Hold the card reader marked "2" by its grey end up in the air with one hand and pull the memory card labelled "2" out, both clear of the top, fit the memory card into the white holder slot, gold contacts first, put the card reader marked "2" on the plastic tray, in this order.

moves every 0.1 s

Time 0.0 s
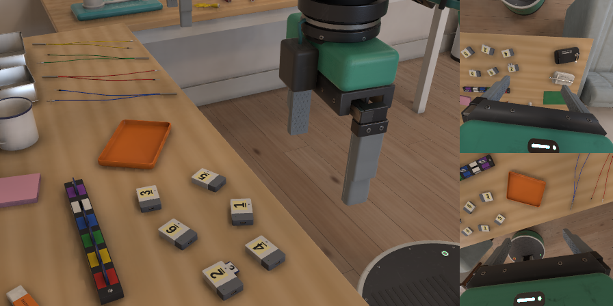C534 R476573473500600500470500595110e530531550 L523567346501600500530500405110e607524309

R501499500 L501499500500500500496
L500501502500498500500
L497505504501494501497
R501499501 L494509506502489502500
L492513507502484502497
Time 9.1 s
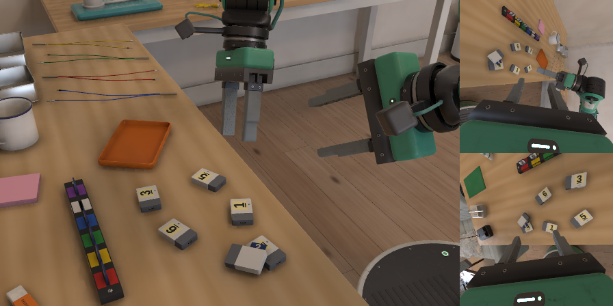C534 R504599405492589455457538582069e521548524 L528576379434553554480419556051e638542294

R504516474496485510505 L511484497514493501500
R504517474496485511500 L509487499511494500500
R504517474497485512504 L506490500508496500500
R503518475497486512500 L504494501
R503518475497486512500 L502498501501500500500
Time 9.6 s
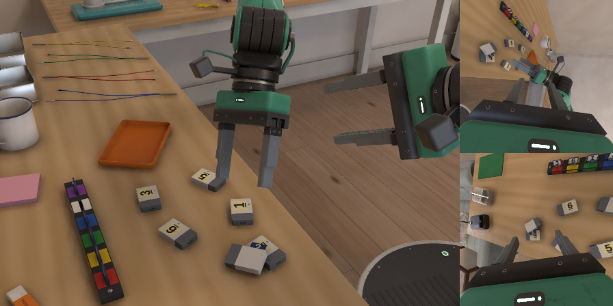C534 R505609391488584447429530564078e520555514 L531571377430544556477412541051e646544293

R503520476497486512500
R501520478497486512500
R501519480497487511500
R501518483498489510503
R501514488498492508500
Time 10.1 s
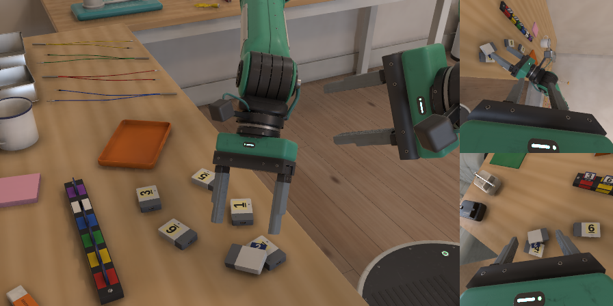C534 R506620379485579440411516543081e521562505 L531571377430544556477412541051e646544293

R501509493499494506500
R501504497
R501500500500499501500
R500499501
hold
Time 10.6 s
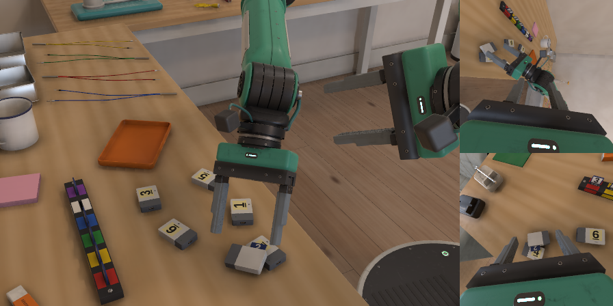C534 R506622377485578439409512539081e521563503 L531571377430544556477412541051e645544293

hold
hold
R502498502 L501499502
L500499503
R501498502
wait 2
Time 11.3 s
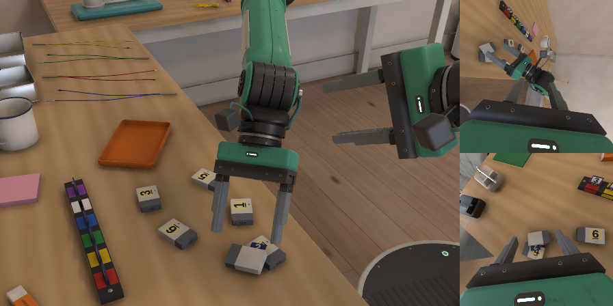C534 R506622378485578439409512539081e521563503 L531571378430544556477412541051e645544293

hold
R500506498499500500495
R499513495499500500491
R499517494
R500515495500499500495
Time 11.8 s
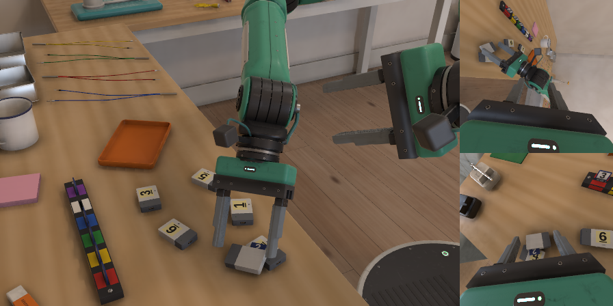C534 R505627375485578439409513539072e522566501 L531571378430544556477412541051e645544293

R501512498
R501508500 L501499502
R501504501
hold
hold
R501499501500500500477
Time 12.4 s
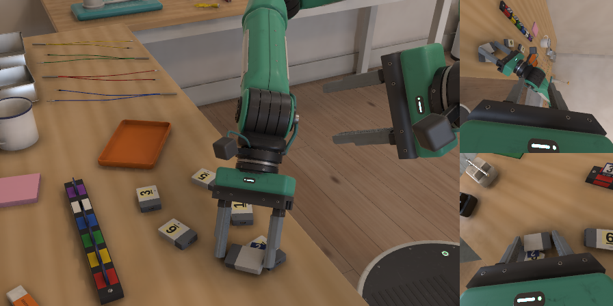C534 R505631374485578439409513538067e523569499 L531571378430544556477412541051e645544293

hold
hold
hold
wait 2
R500490502499501500500
R501482502499502498500
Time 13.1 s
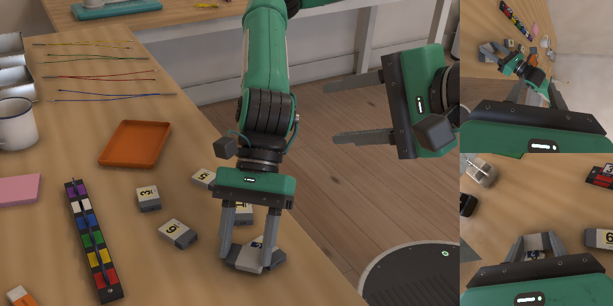C534 R505630375485577439409513539054e523568500 L531571378430544556477412541051e645544293

R501481503498506492500
R502484502496509487500
R502486502495510486500
R502486503496510486500
R502487503496510485500
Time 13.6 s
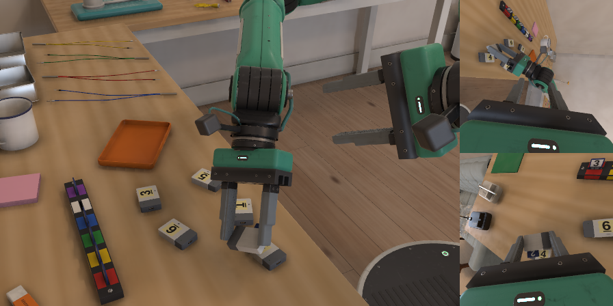C534 R506621375492576436421534551054e522567503 L531571378430544556477412541051e645544293

R502486503496510485500
R502486504496510485500
R502486504497509485500
R502486504497509484500
R502486504498510484500
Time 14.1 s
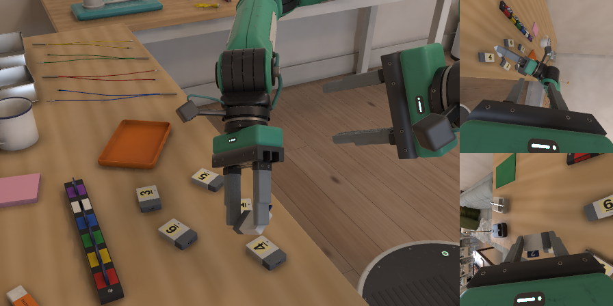C534 R507614377502573432445558561054e522569506 L531571378430544556477412541051e645544293

R501486504498510485500
R502487505498509485500e500500505
R502487505498509484500e500501504
R502486505498509484500e500501504
R502486505499509484500
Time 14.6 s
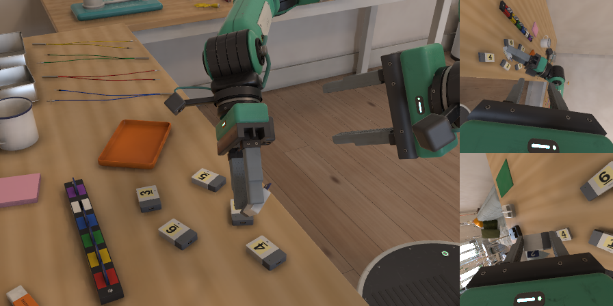C534 R507608379510569429477571566054e522569509 L531571378430544556477412541051e645544293

R502486505499509484500
R502487505499508484500
R503487505499508484500
R503486505500508484500
R503486505500508484500
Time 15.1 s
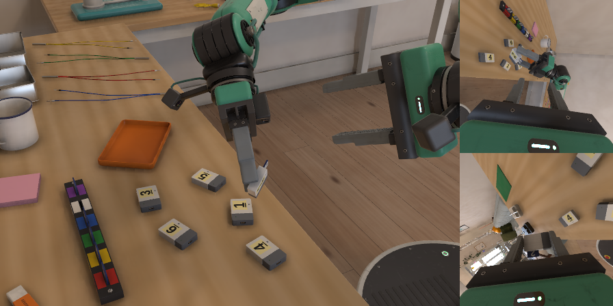C534 R508601381519564426510574567054e522569512 L531571378430544556477412541051e645544293

R503486506501508484500
R503487506501508484500
R503486505501508483500
R504486505501508483500
R504486505501507484500
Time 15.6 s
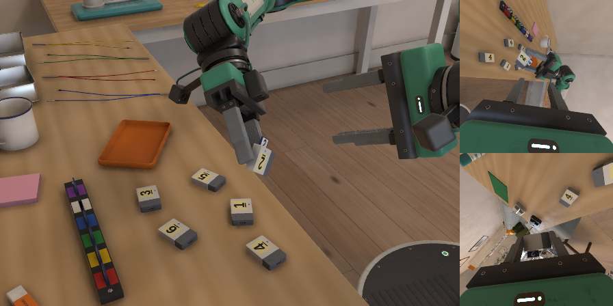C534 R509593383527559424543564564054e522569514 L531571378430544556477412541051e645544293

R505486505501507484500
R505486504502507483500
R505486503502507483500
R506486502502506483500
R507487502502506483500
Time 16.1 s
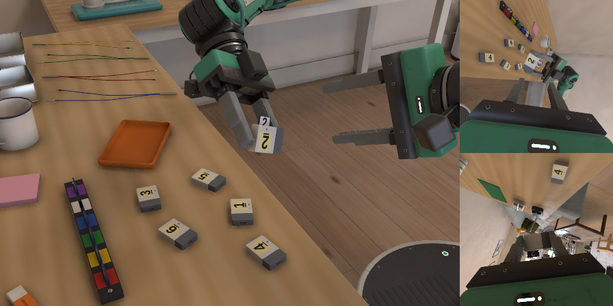C534 R512586384535552422568544559054e522568516 L531571378430544556477412541051e645544293

R507487501503506483500
R508487500503506483500
R509488498503506483500e499496497
R509489496503505483500
R509490496503504484500
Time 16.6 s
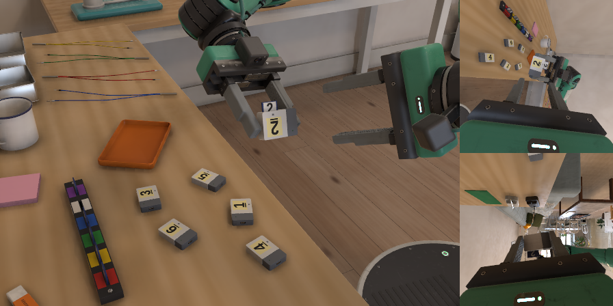C534 R516580383542544421584515552054e522566515 L531571378430544556477412541051e645544293

R509492495502504487500
R509493493501503491500
R509494492501501496500
R507496495
hold
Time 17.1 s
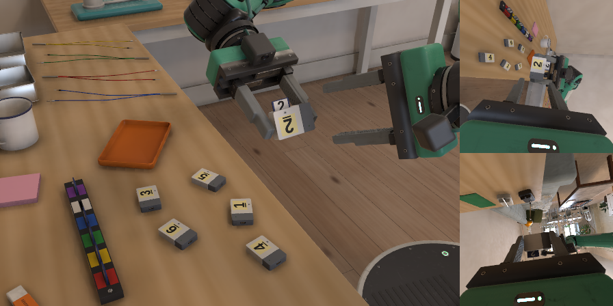C534 R520577379545541420587501549054e521566512 L531571378430544556477412541051e645544293

hold
hold
R500499502500500499500
L501500502
L497503506501499501500
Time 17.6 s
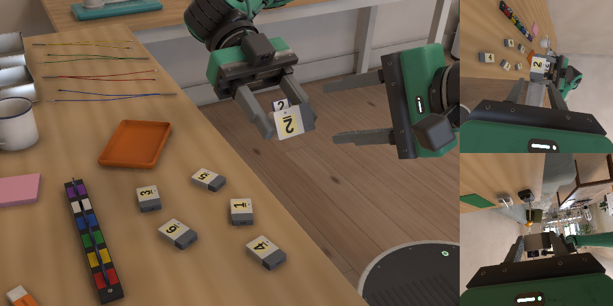C534 R520577379545540420587500549054e522566512 L531571378430544556477412541051e645544293

L493506511501499501495
L491507512501500500500
L490506510
L492504508
L495503506
